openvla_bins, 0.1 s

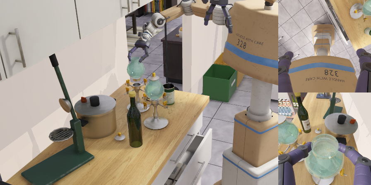R -19 -186 2031, -35 83 -44, -89 -15 42, 45, tips 0 -30 145, 0 31 146. L 337 -285 1539, 6 89 46, -53 -36 77, 126, tips 0 75 146, 0 -74 147. Base. Camera 1082, -6 -89 -46

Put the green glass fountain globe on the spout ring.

128 131 129 127 129 128 60 128 128 128 128 128 128 128 128 128 128 128 128 255 128 128 128 128 128 128 128 128 128
